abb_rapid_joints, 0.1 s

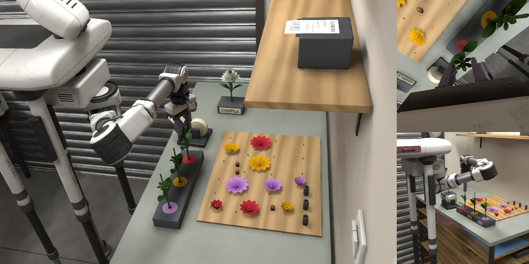R joints 62 107 -66 141 -60 91 -67, 500 67 193, -1 0 -100, -51 -86 1, 37. Torso joints 635. Base. Camera 910 -976 997, -26 76 -60, 96 25 -10
MoveAbsJ [62.2,107.1,-66.4,141.2,-60.5,90.8,-66.7], vmax, fine, tool0;
g_MoveTo 37.3;
Set_torso [635.4];
Set_base [0.0,0.0,0.0];

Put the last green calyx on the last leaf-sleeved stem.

MoveAbsJ [62.0,106.1,-70.0,142.8,-63.9,88.9,-66.1], vmax, fine, tool0;
g_MoveTo 34.9;
Set_base [-0.2,-0.1,0.0];
